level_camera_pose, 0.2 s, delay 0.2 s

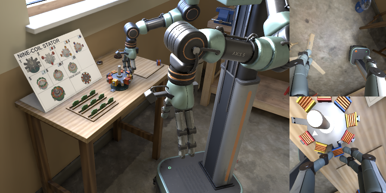R -58 762 1431, -4 100 3, -48 -4 87, 19, tips 0 -20 146, 12 21 147, -12 11 144. L 91 460 555, 0 100 0, -29 0 96, 126, tips 0 75 145, 12 -74 147, -12 -74 147. Base. Camera 835, 2 54 84, 100 -4 0
R485691608496600503452496587019t500500500i500500500m500500500 L523615389500600500471500596126t500500500i500500500m500500500 B500500500

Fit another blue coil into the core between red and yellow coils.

R486691608496600503452496587026t500497500i500501500m500507502
